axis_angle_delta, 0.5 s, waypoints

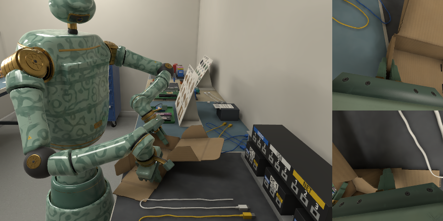R 491 -151 826, 11 45 -89, 0 -89 -45, 0. L 436 100 845, 62 -1 -79, 0 -100 1, 9. Base. Camera 748 -819 1340, -30 89 -34, 94 33 2

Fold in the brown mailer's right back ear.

right position: -1.9 7.5 -0.1; rotation: -0.81 -0.53 -0.23 9.6; gripper: 0.0
left position: 0.0 0.1 -0.3; rotation: -0.32 0.71 0.63 0.6; gripper: 0.5
base: 0.0 0.0 0.0
